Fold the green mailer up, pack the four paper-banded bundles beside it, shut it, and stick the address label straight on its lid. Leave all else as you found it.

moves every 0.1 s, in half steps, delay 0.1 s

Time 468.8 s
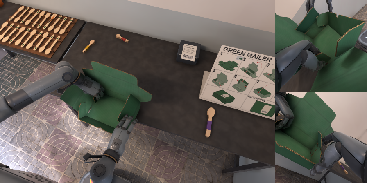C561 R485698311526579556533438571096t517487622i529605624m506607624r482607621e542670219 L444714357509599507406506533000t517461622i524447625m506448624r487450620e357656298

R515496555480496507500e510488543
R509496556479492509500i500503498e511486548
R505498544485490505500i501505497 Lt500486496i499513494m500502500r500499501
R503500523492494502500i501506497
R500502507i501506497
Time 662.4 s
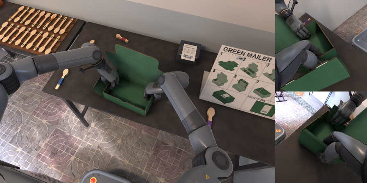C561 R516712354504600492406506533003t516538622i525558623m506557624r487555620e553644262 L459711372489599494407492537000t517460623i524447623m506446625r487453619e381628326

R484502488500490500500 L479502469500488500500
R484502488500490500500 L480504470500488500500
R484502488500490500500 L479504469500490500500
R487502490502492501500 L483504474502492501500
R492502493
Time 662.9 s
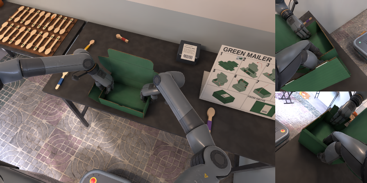C561 R512712352505600492403507524003t516537622i524557623m506557624r487555620e552644263 L454711364491599493404493528000t517460623i524447623m506446625r487453619e370625324

hold
hold
R500506496 Lt503481493i499508497m500509496
R500510496 L497502498t500499500i500500501m500501500r500499500
Lt500501500i500499500m500499500
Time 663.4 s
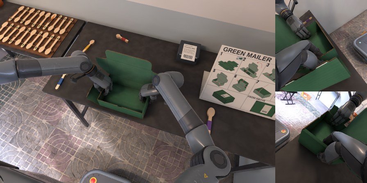C561 R511712351504600493403506522003t516537622i524557623m506557624r487555620e552644263 L453711363491599493404493526000t517460623i524447623m506446625r487453619e368624323

Lt500501499i500499499m500498499r500498500
Lt501501499i500498499m500498499r500498500
L497502498t501502500i500497500m500497500r500497500
Lt501508500i501489501m500491500r499488501
L498496499t500513500i501485501m500486500r498483502
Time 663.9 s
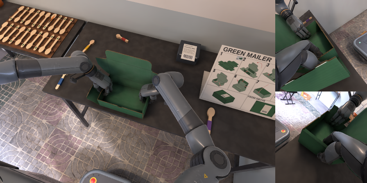C561 R511712351504600493403506522003t516537622i524557623m506557624r487555620e552644263 L452711363490599493404493526004t517464623i524444623m506444624r487450619e368624323

L500480496507500500500t500517500i502482501m500485500r498479502
L501460494514500496500t500518500i502482500m500484500r498479501
L502446492513500494500t500518500i501484500m500484500r499486501e499482502
Re472502532 L503442495508500491500t500515500i501491500r499488500e505484503
L504438498502502489500t500506500
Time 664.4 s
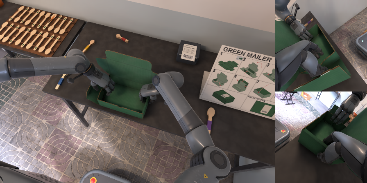C561 R511712351504600493403506522003t516537622i524557623m506557624r487555620e552645263 L453703362493600500403494525050t517487623i527419625m506421624r485422621e364619321

L502438501498504487500t500501500
Rt505531484i498481490r500496499 L489458503493504480500t500498500
L476478509489504471500
L470490513489502466500
L468492512490502464500
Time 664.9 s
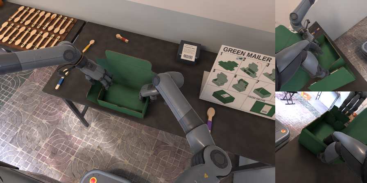C561 R511712351504600493403506522003t516537622i524557623m506557624r487555620e552643263 L452690363511599497405511528060t517492623i527415625m506415624r484415621e357618318

L469492510489504463500
L473494510489504466500
L483498506494502478500
hold
L501500498
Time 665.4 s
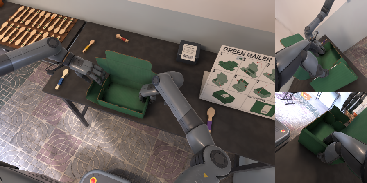C561 R511712351505600493403506522003t516537622i524557623m506557624r487555620e552643263 L445687366539591488413541528060t517492623i527415625m506415624r484415621e351626313

hold
hold
hold
L500502500
hold
L501502498
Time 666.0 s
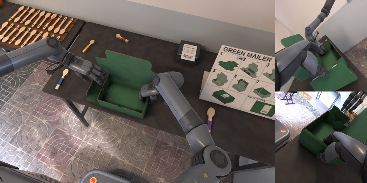C561 R511712351505600493403506522003t516537622i524557623m506557624r487555620e552643263 L446687366539591488413541528060t517492623i527415625m506415624r484415621e351627314

hold
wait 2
L499502502499500497500t500505500i500495500m500495500r500495500
L498502503498500496500t500511500i501489500m500489500r499489500e530532515
Rt505531485r500495498 L496502502499498495500t500515500i501487500m500485500r499487500e529536514
L495502504499498495500t500517499i502484499m500483500r498483500e530534515
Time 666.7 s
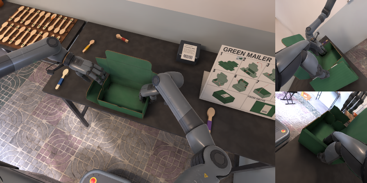C561 R511712351505600493403506522003t516537622i524557623m506557624r487555620e552643263 L446688367541590487414543527075t517499624i528407625m506407625r483407621e351628314

L497502505499500495500t500517495i502484495m500483497r498483497
L498504503499500495500t500517493i502483492m500483493r499486495
L498502503499500495500t500513494i501488493m500487493r499490495
L495502504499500495500r499492495e537530519
L495502504499500495500e537536516
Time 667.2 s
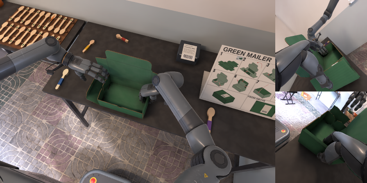C561 R511712351505600493403506522003t516537622i524557623m506557624r487555620e552644263 L445688368545588486416548526096t517523617i530384617m506382618r481385616e352632313

L498506503499498495500e538538517
L504524500500498493500
L506544497498500492500
L509554496498500492500
L510554494498500492500e558562512
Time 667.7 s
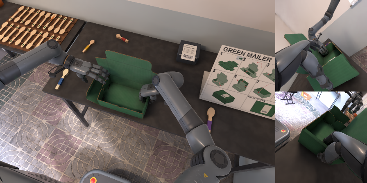C561 R511712351505600493403506522003t516537622i524557623m506557624r487555620e552643263 L446694369551585484419553525096t517524616i530383616m506381617r481381614e354639313

L507548495498498492500
L505546496499498495500
L503542499500500496500
L505538496500500496500
L518522492500500496500
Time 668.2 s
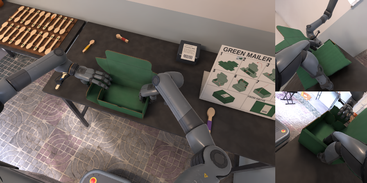C561 R511712351505600493403506522003t516537622i524557623m506557624r487555620e552643263 L448707368556581482423558524096t517524616i530383616m506381617r481381614e359650312

L529506489500500496500
L532492488500498496500
L532482488499500495500t499501500
R498508496500500500500 L532476488e541498521
L524472491t499501499
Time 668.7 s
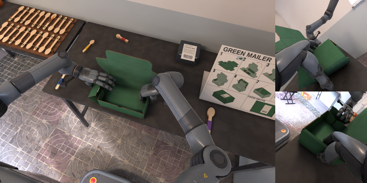C561 R511712351505600493403506522003t516537622i524557622m506556624r487554620e552643263 L455705365558579482424561524096t517525616i530383616m506381617r481381614e362652312

L518470492
L518472492
L523474492t500502499
L526478492t500503499
L516488493t500504498
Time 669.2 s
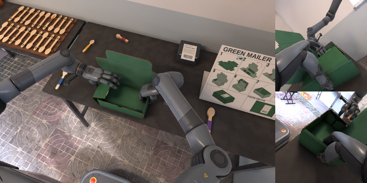C561 R511712351505600493403506522003t516537622i524557622m506556624r487554620e552643263 L461699364559579482425561524096t517524616i530383616m506381617r481381614e361650313

L505496496
hold
Rt506531485m500492496
Li500502502m500503502r500502502
L499498497t500502499i499507505m500509505r501508505
L500496496i499512507m500512507r501512507
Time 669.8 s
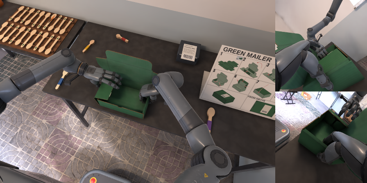C561 R511712351505600493403506522003t517537622i524557622m506556624r487554620e552643263 L462698364559579482425562524096t517525616i530383617m506381618r481381614e361650313

L499496495i499513506m500512505r501512505
L498498496i499514504m500511503r501512503
L496498500i499510502m500511501r501510501
Li499509500m500512500r501512500
Li499511500m500512500r501511500
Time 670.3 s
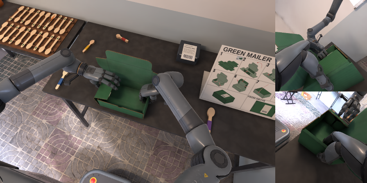C561 R511712351505600493403506522003t517537622i524557622m506556624r487554620e552643263 L462697363559579482425562524096t517527615i528402625m506399625r483400621e361649313

L498502499i499511500m500512500r501512500
L497504498i499512500m500512500r501512500
L497504498501498503500i499512500m500512500r501512500
L498506499501498505500i499512500m500512500r501512500
L497506501501500505500t500496502i500500499m500499500r500504500
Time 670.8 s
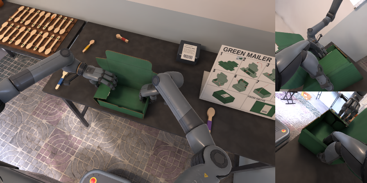C561 R511712351505600493403506522003t517537622i524557622m506556624r487554620e552643263 L461697363558579482424561523092t517527615i527419625m506419625r484419621e360649313

L496506500501500505500t500494503i500498500m500496500
L497508498502500508500t500491504i500501500m500499500r500499500
L497508498504500509500t500492502i500503500r500503500
L496506500504500509500t500492503i500505500m500505500r500504500
L496506500504500509500t500493502i500504499m500504499r501506500e532492521
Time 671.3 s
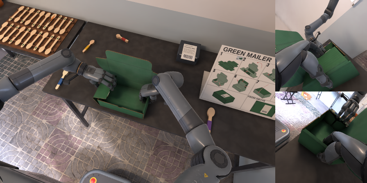C561 R511712351505600493403506522003t517537622i524557622m506556624r487554620e552643263 L460699364552584484420555525080t517519619i526424625m506421625r485424621e360647313

L496506500505498512500t500493502m500504499r500502499
L496506500504498514500t500492503i500504500m500503500r500502499
L498506499504500514500t500493502i500505500r500502500
L498506499507500520500t500493502i500506500m500502500r500501500
L498508499508500526500t500491502i500505499m500504499r500501500
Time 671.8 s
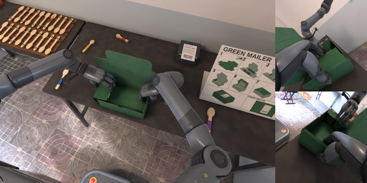C561 R511712351505600493403506522003t517537622i524557622m506556624r487554620e552643263 L459701364543589486415545526067t517511621i526429624m506427624r485428621e360643315

L499508497509500528500t500490503i499507499m500507499r500501500
L501510498509500528500t500485504i499512498m500510499
L501514498511498529500t501484504r500501500
L499522497510498531500t501484503i499513497m500511498r500502500e549482528
L498530499509500533500t501482503
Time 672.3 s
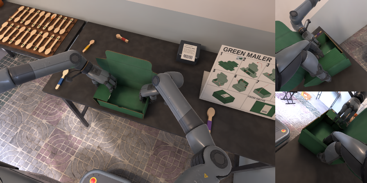C561 R511712351505600493403506522003t517537622i524557622m506556624r487554620e552643263 L459702364518598495406519529062t516508623i526431625m506428625r485430621e362633319

R499510497 L498540499508500535500t501480503i499514497m500512498r500502500
L496542500506498526500t500479504i499514497r500502500
Lt500477504i499514497r500502500
Lt501474504r500502500
hold
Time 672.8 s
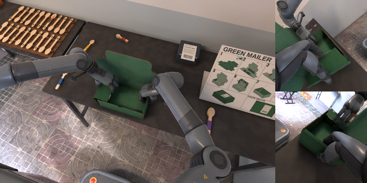C561 R511712351505600494403506522003t516537622i524557622m506556624r487554620e551644264 L460702364504600500405504530064t516511622i525433624m506430624r486433621e365630321

L487540502t501471504i499515496m500512498r500502499
L486522504
L485506503498500508500t501470504i499516495r500502500
L485502503494500494500t501470503i499518494m500514497
L485504503491500479500t501470503
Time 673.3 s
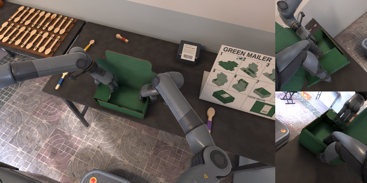C561 R511712351505600493403506522003t517537622i524557622m506556624r487554620e552644263 L459701364504600500405504530062t517507623i525431625m506428625r486435620e364630321

L486504501491500472500t501469503i498520494m500515496r500502500
L488504500488500468500t501468503i498521494r500503499
L491506499488500465500t501466502i498521493m500515495e522550499
L492510498488500465500t502464503r500502500
L494512499487500462500t502462503i498521493
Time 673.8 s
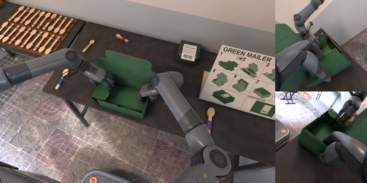C561 R511712351505600493403506522003t517537622i524557622m506556624r487554620e552644263 L456700365530595491409531528061t516508623i525432626m506429626r486439620e359637316

L497514498487502462500
L499514497492500474500t503461502i498522492m500516494r500502499
R502508497 L505516496496500486500
Lt503460501i498524491m500517494r500502500
hold
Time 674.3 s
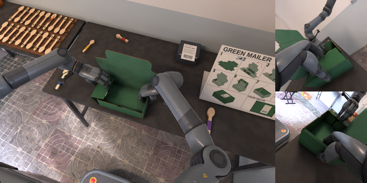C561 R511712351505600493403507522003t517537622i524557622m506556624r487554620e552644263 L455699366549586486418551525059t515505624i525431626m506428626r486441619e358644313

Lt503459500i498525490m500518493r500502500
Lt503458500i498526490r500503499
hold
R502510497 L510514494
L507512495
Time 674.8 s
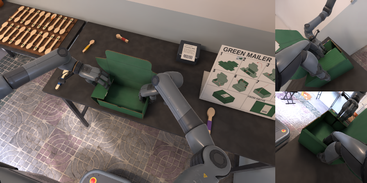C561 R511712351505600493403507522003t517537622i524557622m506556624r487554620e552644263 L455700365549586486418551525058t515504624i525431626m506428626r487444619e358644313

L505510496
L499506497496502495500
Rt504530485i498481490m500493496r500495498 L497502498
L494498499
L491494499
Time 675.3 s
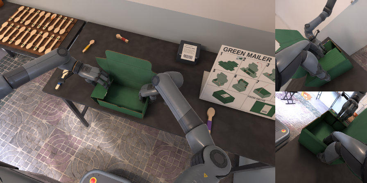C561 R511712351505600493403506522003t517537622i524557622m506556624r487554620e552644263 L454700366549586485418551525058t515504624i525431626m506428626r487444619e357644313

R502508497 L488490500
L486490501
R499508497 L483496502499502495500
L477510503496502484500
L474524506492502477500
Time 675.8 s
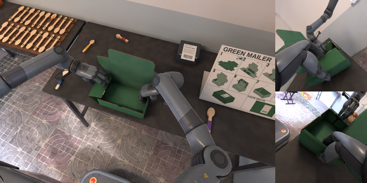C561 R511712351505600493403506522003t516537622i524556622m506556623r487554620e552644263 L451698367552584485419554524058t515504624i526431626m506428626r487444619e356645312

L474528506492502474500e565558507
L475528507493502473500e576560509
L475530504492502474500e584552514
L484524500494502478500e584540518
L504512493495502488500e571522518
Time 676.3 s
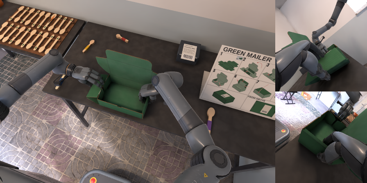C561 R511712351505600493403506522003t516537622i524557622m506556623r487554620e552643263 L445704369570568479435573520058t515503624i526430626m506428627r487444619e363658309

L523500488499502497500
R502508497 L534492485501502503500
L539488484502502504500
L542488483503502506500
R497508498 L548490481504504509500
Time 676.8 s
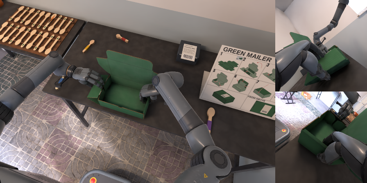C561 R512712351506600493403507522003t516536622i524555622m506555623r487553620e552643263 L447703368571567479436574519057t515503624i526431626m506428627r487444619e364661307

Rt505532485i499482492m500495498 L550494481503504511500
L543496486503502511500
L518496497t502479497i499511495m500506498r500500501
Lt502481495i499512498m500508501
R497508498 L501498498t502475490i498520496m500515500
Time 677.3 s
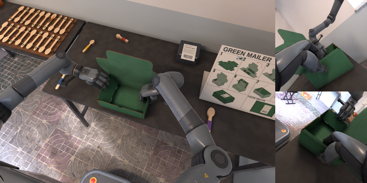C561 R511712351505600493403507522003t516536622i524556622m506556623r487554620e552643263 L456702365563575480428566522019t516481626i524447621m506445620r487444619e362659308

Lt501483494i499515498m500512500r500499501
Lt501491497i499509498m500508499
Lt501494498i500505498m500505498
Lt501496499i500502499m500501499
Lt500498500i500499500m500499500r500501499
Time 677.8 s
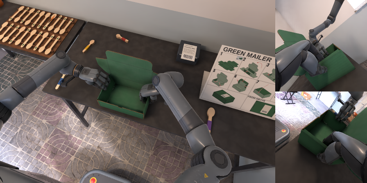C561 R511712351505600493403507522003t516536622i524556622m506555623r487554620e552643263 L456702365564574480429567522013t515482623i523453624m506453624r487443620e362659308

Lt500498500i500498500m500498500r500499499
Lt500499500i500498500m500498500r500498500
L500502500500500500500t500499500i500498500m500498500r500497500
Lt500501500i500497500m500497500r500496500
Lt500504500i502483501m500486500r499491501
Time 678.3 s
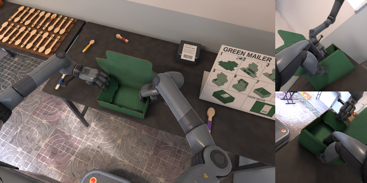C561 R511712351505600493403507522003t516536622i524556622m506555623r487554620e552643263 L456701365564574480429567522019t516484623i524449624m506449624r486442620e363659308

Lt501509500i502477500m500470501r499485501
Lt501513500i502476499m500473499r499485501
Lt501511499i501486499m500485499r499489500
Lt501506499i500495500m500498499
hold
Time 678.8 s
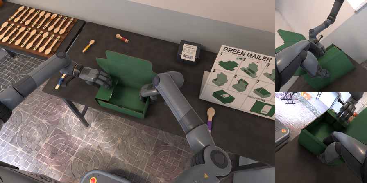C561 R511712351505600493403507522003t516536622i524556622m506555623r487554620e552643263 L456702365564574480429567522060t517497623i526422624m506420624r485424621e363659308

Lt501493501i500503500m500501500r500502500
Lt500490501i500503500r500504500
Lt500490501i500503500
L501500498t500491500i500503500m500501500r500503500
Lt500492500i500503500m500503500r500503500
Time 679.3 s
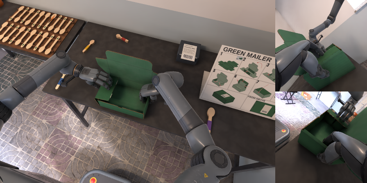C561 R511712351505600493403507522003t516536622i524556622m506555623r487554620e552643263 L456702365564574480429567522054t517493624i526425624m506421624r485425621e363659308

Lt500493500i500503500r500503500
Lt500493500i500503500m500504500r500504500
L501500498t500493500i500504500m500503500
Lt500493500m500503500r500503500
L499500497t500493499i500504499m500503500r500503500
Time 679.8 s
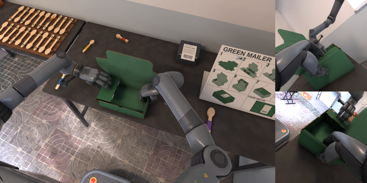C561 R511712351505600493403507522003t516536622i524556622m506555623r487554620e552643263 L456702365564574480429567522045t517488624i526428624m506425624r485430621e363659308

Ri499481490m500495498r500495498 Lt500493499m500503500r500503500
Lt500493499i500504499m500503500r500503500
Lt501493500i500503500
Lt501496500r500502500
Li500501500
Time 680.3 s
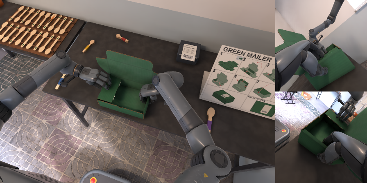C561 R511712351505600493403507522003t516536622i524555622m506555624r487554620e552643263 L456702365564574480429567522037t517484623i525432624m506430624r486434621e363659308

Lt500498500
L502500497502500504500t500499500i500500501
L507502495506498517500
L512502491510496531500t500499500
L514502492511498537500e518462533
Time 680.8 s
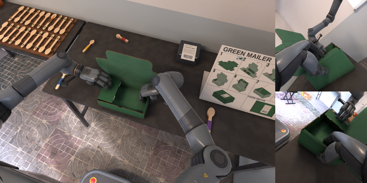C561 R511712351505600493403507522003t516536622i524555622m506555624r487554620e552643263 L457702364557580482423560524038t516486624i525432625m506430624r486436621e361656309

L513502494511498537500i500499500e526460538
L514504496511498537500t501497500m500499501
L512506495511500537500
L512508495511500537500
L512512495511498537500
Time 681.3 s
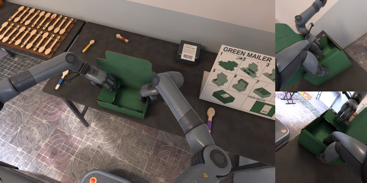C561 R511712351505600493403507522003t516536622i524555622m506555624r487554620e552643263 L459704364530595491409531528041t517488624i525431625m506429625r486436621e360647314

L510518494511498537500
L507524495511500534500
L506530497508500523500
L504528498504500514500
L502518497
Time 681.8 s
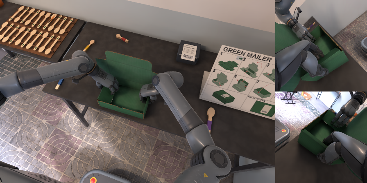C561 R511712351505600493403507522003t516536622i524555622m506555624r487554620e552643263 L460708363501600500404501529042t517489624i525431625m506429625r486436621e366641318

hold
hold
L501506498i499508500m500509500r501510499
hold
Lm500510500r501509499
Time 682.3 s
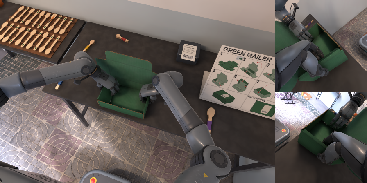C561 R511712351505600493403507522003t516536622i524555622m506555624r487554620e552643263 L460710363498600500404498529038t517489624i525435625m506433625r486440621e367642319

Lm500511498r501510498
Lm500509498r501510498
Lr501511497
Lr501508496
hold
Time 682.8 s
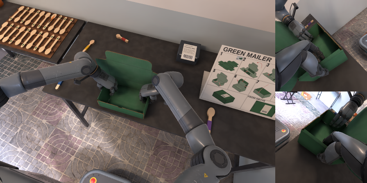C561 R511712351505600493403507522003t516536622i524555622m506555624r487554620e552643263 L460710363498600500404498530030t517489624i525439625m506446623r487452619e367642319

hold
hold
hold
L498508499
L498514499
L497514498
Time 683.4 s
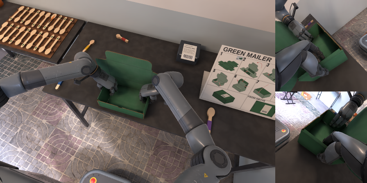C561 R511712351505600493403507522003t516536622i524555622m506555624r487554620e552643263 L460711363498600500404498530030t517489624i525439625m506447623r487454617e367642319

L496512500
L493512500e529506510
L493512500500498500500r499488504
hold
Lr499487504
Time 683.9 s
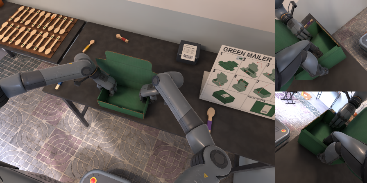C561 R511712351505600493403506522003t516536622i524555622m506555624r487554620e552644263 L459713364498600500404498529027t517486624i525439625m506447623r487453617e367642319

Lr499492502
Lm500501499r500501500
Lm500502499r500505499
Rt506532485m500496498
L498502499
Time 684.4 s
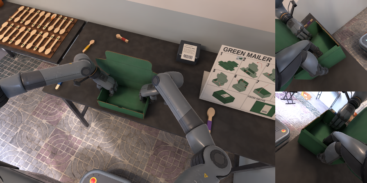C561 R511712351505600493403506522003t516536622i524555622m506555624r487554620e552644263 L459713364498600500404498529026t517486624i525439625m506446623r487444620e367642319

hold
L497502501
hold
Lm500501500r500501500
hold
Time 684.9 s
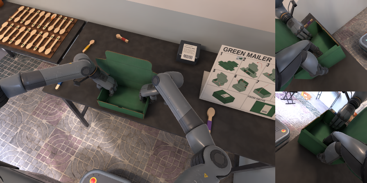C561 R511712351505600493403506522003t516536622i524555622m506556624r487554620e552644263 L459713364498600500404498529026t517485624i525439625m506446623r487447620e367642319

hold
L496502500m500502499
L494504499
L493504500m500503499
Lm500503498
L493504500m500503498
Lm500503498
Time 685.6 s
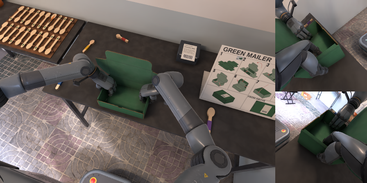C561 R511712351505600493403506522003t516536622i524555622m506556624r487554620e552644263 L458714364498600500404499529025t517484624i525439625m506447623r487447620e366642319

Lm500503499
Lm500502500
hold
Lm500501500
hold
L496502500m500500499
L496504500m500499499
L496504500
